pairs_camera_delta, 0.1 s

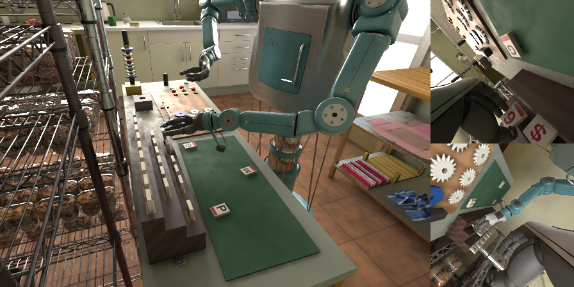R -115 -272 978, -81 36 -46, 58 51 -63, 35, tips 15 21 125, 21 71 125, 4 72 126. L -161 -41 807, -93 29 -21, 31 35 -88, 29, tips 15 -23 124, 21 -67 125, 4 -66 125. Base. Camera 501, 3 -85 -53

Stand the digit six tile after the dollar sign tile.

R: position x=+0 y=+0 z=+0 grip=+1 thumb thumb_x=+0 thumb_y=+0 thumb_z=+0 index index_x=+0 index_y=+0 index_z=+0 middle middle_x=+0 middle_y=+0 middle_z=+0 | L: position x=-1 y=+5 z=+4 rotation rx=+0.1 ry=+0.1 rz=+0.8 grip=-14 thumb thumb_x=+0 thumb_y=-4 thumb_z=-1 index index_x=+0 index_y=+2 index_z=-1 middle middle_x=+0 middle_y=+2 middle_z=+0 | base forward=+0 left=+0 turn_left=+0.0
